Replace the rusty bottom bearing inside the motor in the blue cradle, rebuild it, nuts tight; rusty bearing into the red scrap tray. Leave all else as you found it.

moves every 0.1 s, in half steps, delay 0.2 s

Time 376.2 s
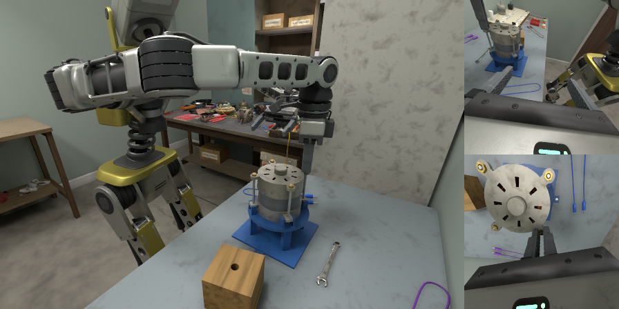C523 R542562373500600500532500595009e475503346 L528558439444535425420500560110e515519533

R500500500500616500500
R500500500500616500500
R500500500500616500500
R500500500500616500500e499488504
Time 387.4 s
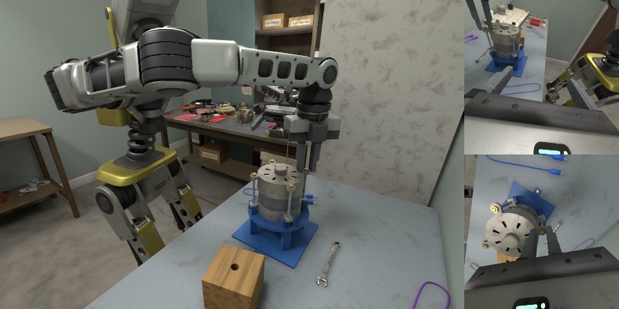C523 R542562373500600500598500520019e475501346 L528558439444535425420500560110e515519533

R500500500498384499500
R500500500500392500481
R500500500500432500500
R500500500500476500500
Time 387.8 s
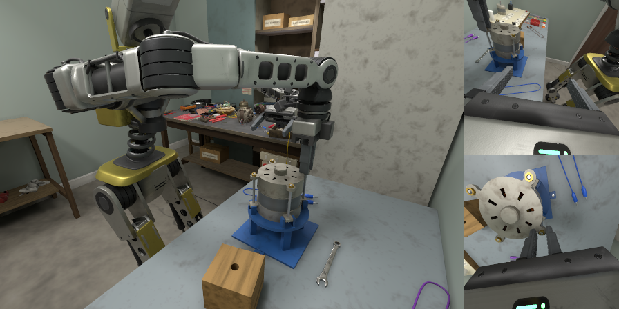C523 R542562373500600500557500582019e475503346 L528558439444535425420500560110e515519533

hold
R500500500500508500500
R500500500500548500500
R500500500500590500500
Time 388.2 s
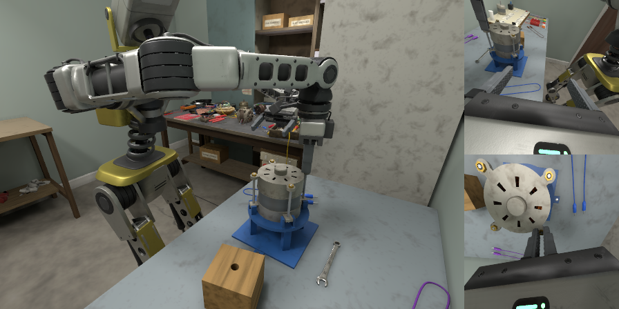C523 R542562373500600500530500595009e475503346 L528558439444535425420500560110e515519533

R500500500500608500500
R500500500500612500500e502488504
R500500500500612500500
R500500500500612500500
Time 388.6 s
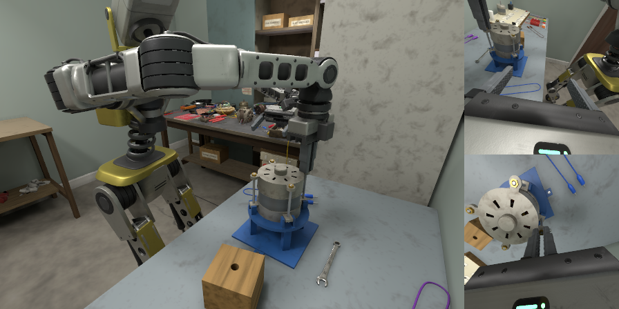C523 R542562373500600500582500557009e475503346 L528558439444535425420500560110e515519533

R500500500500612500500
R498500499502612501500
R498500499502612501500
R497500500500612500500e502488504
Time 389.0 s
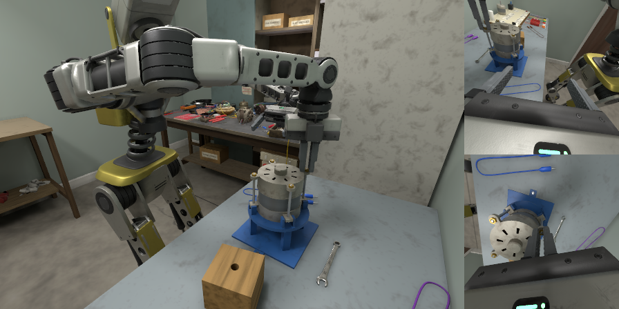C523 R542562373500600500599500486009e475501346 L528558439444535425420500560110e515519533

R497500500499612502500
R497500500499612502500
R497500500500612500500
R497500500502612501500e499482507
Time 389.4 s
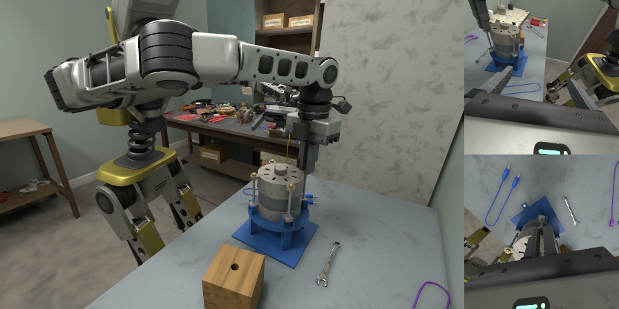C523 R542562373500600500546500411009e475499347 L528558439444535425420500560110e515519533

R497500500502612501500
R497500500499612502500
R496500502499612502500
R497500503502612501500
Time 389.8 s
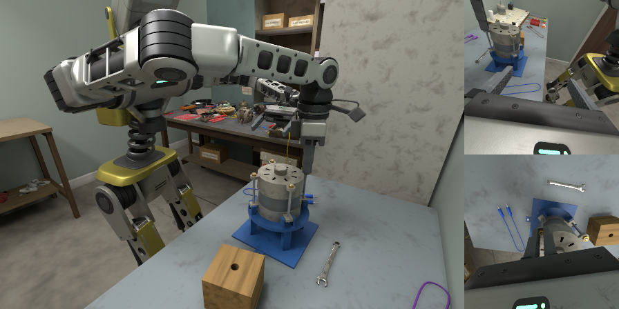C523 R543562373501600500474500403009e475495348 L528558439444535425420500560110e515519533

R497500503502612501500
R497500503502612501500
R497500503500612500500
R497500503500604500500
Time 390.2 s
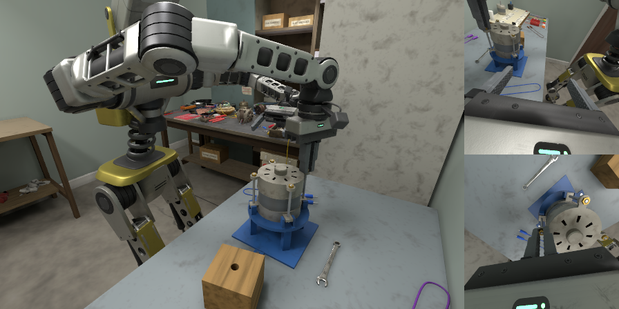C523 R542562373500600500406500465009e475493350 L528558438444535425420500560110e515519533

R499500502502566501500
hold
R499502502500506500500
hold
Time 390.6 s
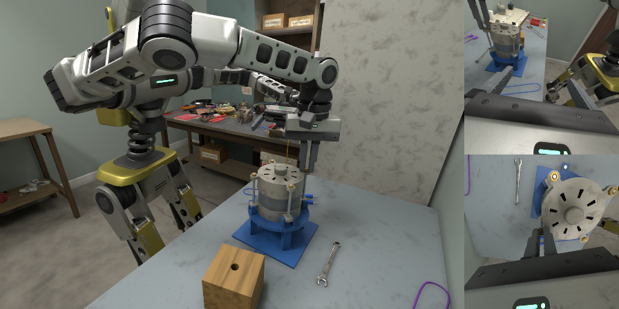C523 R542562373500600500403500523009e475491351 L528558439444535425420500560110e515519533

hold
R499502502500502500510
hold
hold
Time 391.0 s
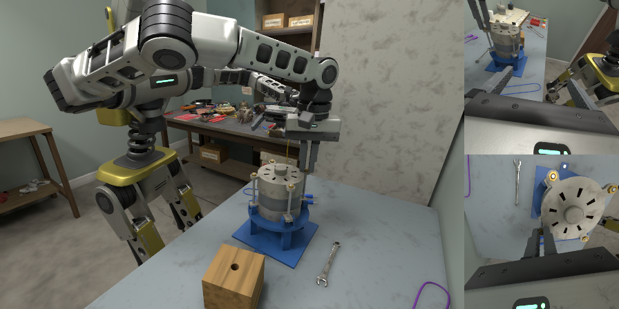C523 R542562373500600500403500524009e475491351 L528558439444535425420500560110e515519533

hold
R500498503500498500500
R500488503500494500500
R499474502500484500500
R489466507500452500500
R480468514500420500500
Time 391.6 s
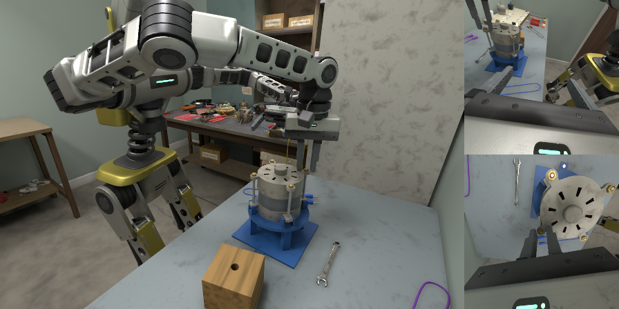C523 R542562373500600500403500523019e475491351 L528558439444535425420500560110e515519533

R471478522500406500500
R465490525500404500500
R461496527500402500500e486490483
R461500530500402500500e486490486
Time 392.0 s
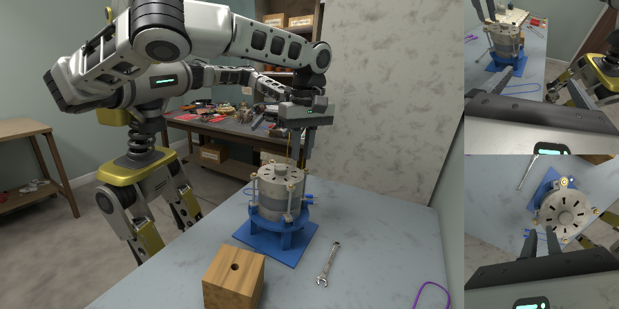C523 R538555376500600500404500472019e473488348 L528558439444535425420500560110e515519533

R463502529500404500500
R464506527500404500500
R468518522502404501500
R473528519500410503500
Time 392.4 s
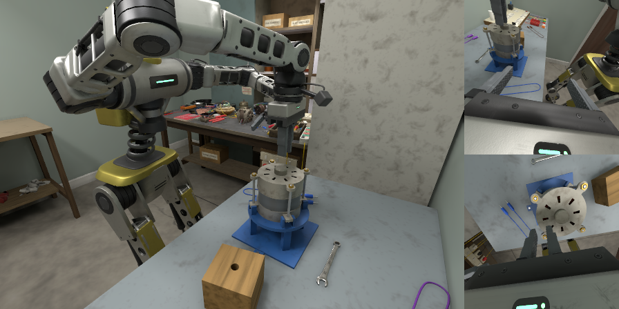C523 R530555383501600500448500414019e470486345 L528558439444535425420500560110e515519533

R485532511500438500500
R496530505500470500500
R500520500
hold
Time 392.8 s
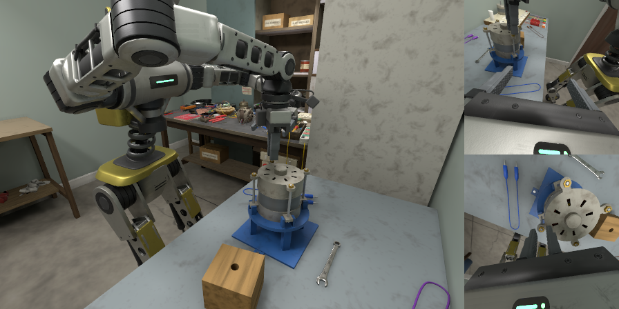C523 R524560387500600500508500400019e469490342 L528558439444535425420500560110e515519533

R500500500
R500500500500500500500
R500500500500500500481
hold
hold
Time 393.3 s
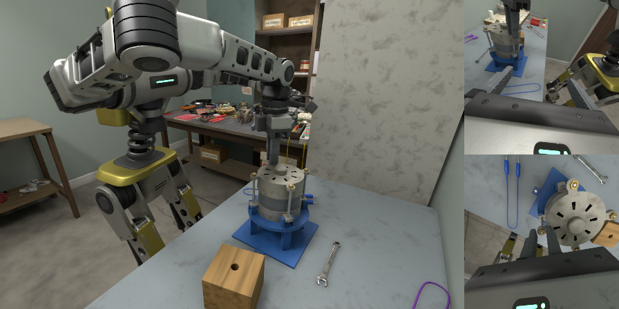C523 R524562387500600500512500401019e470491342 L528558439444535425420500560110e515519533

hold
R499500502500504500500
R499500502500530500500
R499500502500560500500
R499500502500572500500
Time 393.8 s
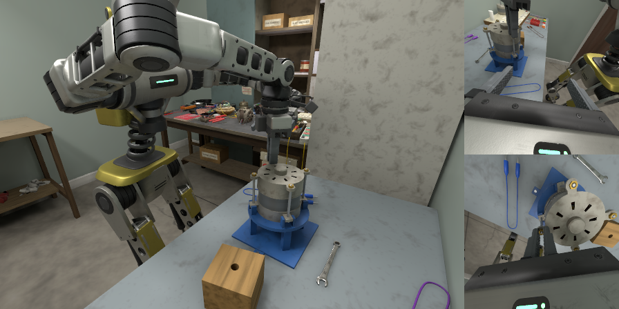C523 R524562387500600500512500401009e470491342 L528558439444535425420500560110e515519533

R499500502500570500500
R499500502500546500500
hold
hold
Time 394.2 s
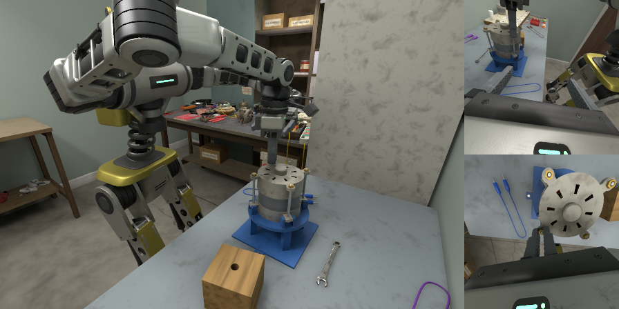C523 R524562387500600500471500404009e470489343 L528558439444535425420500560110e515519533

hold
R500500500502502501510
hold
hold
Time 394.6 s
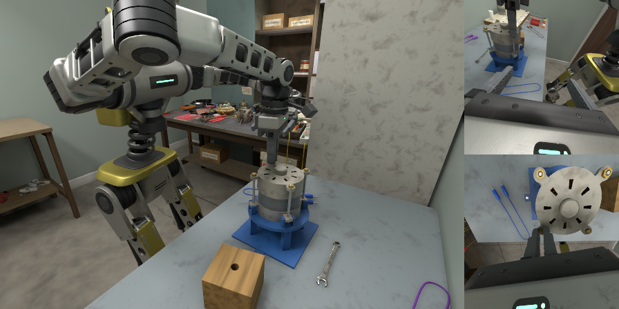C523 R524562387500600500458500409009e470489343 L528558438444535425420500560110e515519533

R500500500
R500494500
R500480500e495484503
R494464492498500499511
R483452477
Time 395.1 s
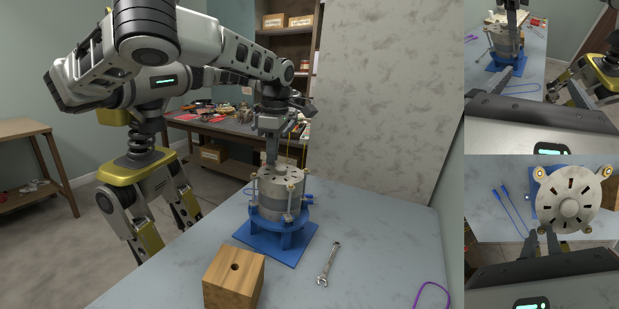C523 R524562387500600500457500409019e470489343 L528558439444535425420500560110e515519533

R467446456500500500523
R446448433
R435452419502500501512
R431454412
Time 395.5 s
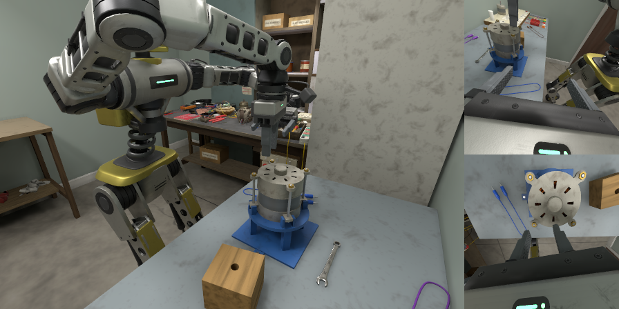C523 R520552382500600500457500410047e464483339 L528558439444535425420500560110e515519533

R432460416
R440464425e420494458
R456472441e438496471
R470482461
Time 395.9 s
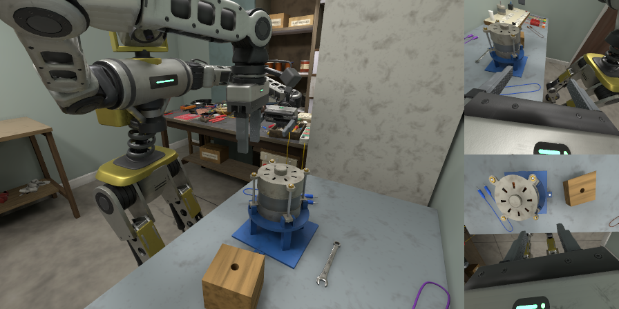C523 R506542364500600501457501410059e445481325 L528558439444535425420500560110e515519533

R484492479
R494496492
hold
hold
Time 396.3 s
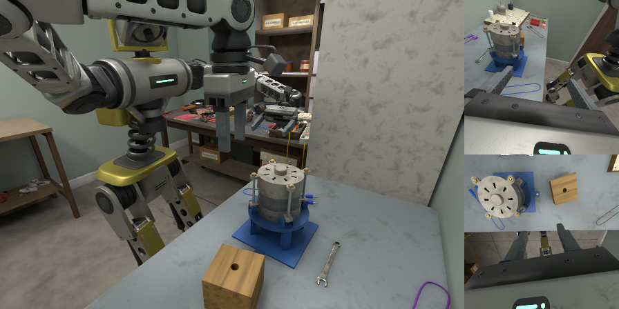C523 R498538354500600501457501409059e435480320 L528558439444535425420500560110e515519533

hold
hold
hold
hold
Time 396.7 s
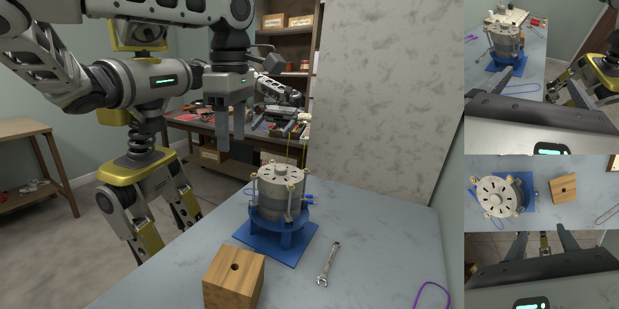C523 R498538354500600500457500410059e435480320 L528558439444535425420500560110e515519533

hold
hold
hold
hold
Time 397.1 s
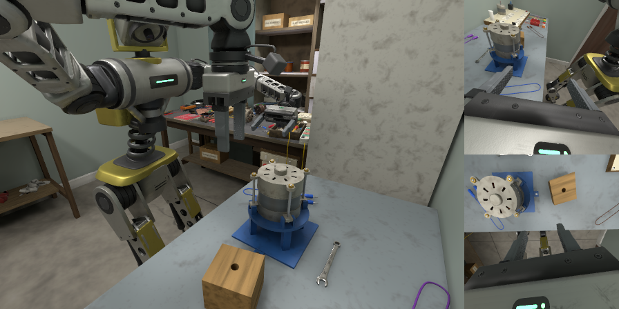C523 R498538354500600500457500410059e435480320 L528558439444535425420500560110e515519533

done
